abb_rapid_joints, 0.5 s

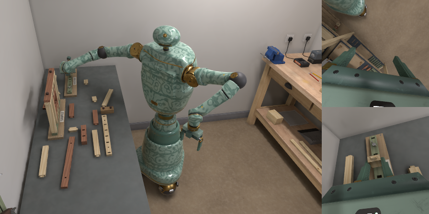R joints 45 71 -45 64 76 -124 -24, 333 -750 925, -44 -63 -64, -82 57 0, 31. L joints -3 116 -22 130 106 -57 51, 310 422 928, 0 0 -100, 1 100 0, 110. Torso joints 325. Base. Camera 1326 963 2021, -64 -49 -60, -65 76 7
T_ROB_R: MoveAbsJ [45.3,71.0,-45.0,63.8,75.8,-123.6,-23.6], vmax, fine, tool0;
T_ROB_R: g_MoveTo 31.0;
T_ROB_L: MoveAbsJ [-2.6,116.3,-22.0,129.6,106.5,-57.0,51.2], vmax, fine, tool0;
T_ROB_L: g_MoveTo 110.0;
Set_torso [324.6];
Set_base [0.0,0.0,0.0];

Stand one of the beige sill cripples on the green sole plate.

T_ROB_R: MoveAbsJ [44.8,69.6,-45.5,61.7,73.7,-120.9,-24.7], vmax, fine, tool0;
T_ROB_R: g_MoveTo 0.0;
T_ROB_L: MoveAbsJ [-2.7,116.3,-21.8,129.7,106.5,-57.1,51.4], vmax, fine, tool0;
Set_base [0.0,0.1,0.0];
